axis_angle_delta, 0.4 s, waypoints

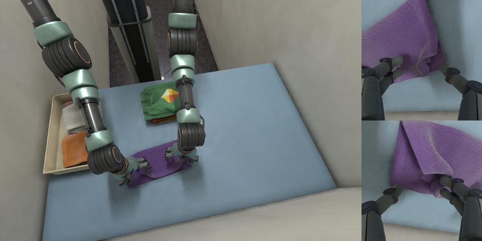R 615 -58 46, 9 16 -98, -50 86 9, 63, tips 0 -41 146, 12 39 147, -12 40 146. L 589 119 46, 8 -16 -98, 36 93 -12, 63, tips 0 41 145, 12 -39 147, -12 -40 147. Base. Camera 724 96 760, -39 8 -92, 19 98 0

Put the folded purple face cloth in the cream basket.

right position: -0.4 0.3 5.4; rotation: 0.58 0.35 -0.73 9.0; gripper: 6.3; thumb: 0.0 0.0 0.0; index: 0.0 0.2 0.0; middle: 0.0 0.1 0.0
left position: -1.2 1.5 7.6; rotation: -0.64 -0.49 0.59 5.4; gripper: 6.3; thumb: 0.0 0.0 0.0; index: 0.0 -0.1 0.0; middle: 0.0 0.0 0.0
base: 0.0 0.0 0.0
